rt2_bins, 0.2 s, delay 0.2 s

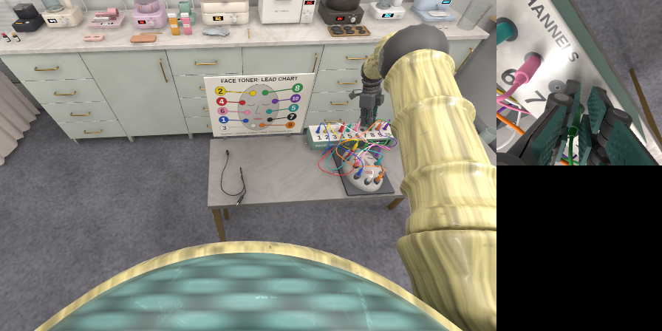R 901 -533 90, -24 -23 -94, 69 -72 0, 11. Base. Camera 123 0 810, 60 0 -80, 0 -100 0

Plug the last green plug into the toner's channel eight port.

0 128 128 129 128 128 128 255 128 128 128
